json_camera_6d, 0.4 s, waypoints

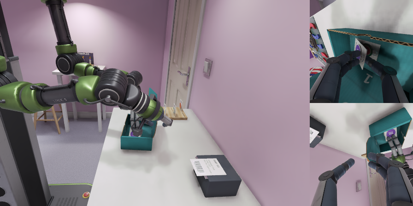R 11 68 598, 25 42 87, -90 -23 37, 32, tips 0 -25 146, 12 24 147, -12 24 147. L -90 125 806, 5 97 -23, 2 23 97, 4, tips 0 11 145, 12 -10 146, -12 -11 146. Base. Camera 1304, 7 -92 -39
{"right": {"position": [0.011, 0.068, 0.598], "rotation": [-0.350, 0.881, -0.317, -0.902, -0.226, 0.369], "gripper": 0.032, "thumb": [0.000, -0.025, 0.146], "index": [0.012, 0.024, 0.147], "middle": [-0.012, 0.024, 0.147]}, "left": {"position": [-0.090, 0.125, 0.806], "rotation": [-0.999, 0.052, 0.008, 0.020, 0.230, 0.973], "gripper": 0.004, "thumb": [0.000, 0.011, 0.145], "index": [0.012, -0.010, 0.146], "middle": [-0.012, -0.011, 0.146]}, "base": [0.000, 0.000, 0.000]}

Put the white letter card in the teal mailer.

{"right": {"position": [0.012, 0.069, 0.598], "rotation": [-0.355, 0.879, -0.317, -0.900, -0.229, 0.371], "gripper": 0.032, "thumb": [0.000, -0.024, 0.145], "index": [0.012, 0.024, 0.147], "middle": [-0.012, 0.024, 0.147]}, "left": {"position": [-0.091, 0.134, 0.820], "rotation": [-0.999, 0.052, 0.004, 0.007, 0.059, 0.998], "gripper": 0.028, "thumb": [0.000, 0.023, 0.145], "index": [0.012, -0.022, 0.146], "middle": [-0.012, -0.021, 0.146]}, "base": [0.000, 0.000, 0.000]}
